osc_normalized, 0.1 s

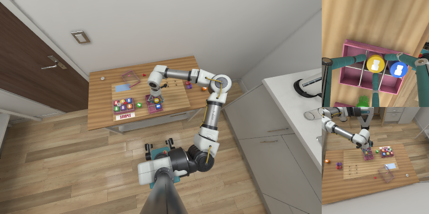R 531 -61 56, 0 0 -100, -98 22 0, 48, tips 0 -30 199, 26 16 199, -26 16 199. Base. Camera 148 -18 896, 35 -7 -93, -21 -98 0

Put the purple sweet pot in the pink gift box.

[0.002, -0.008, 0.043, -0.001, -0.006, 0.007, 0.44, 0.000, 0.000, 0.000, 0.000, 0.000, 0.000, 0.000, 0.000, 0.000, 0.000, 0.000, 0.000]
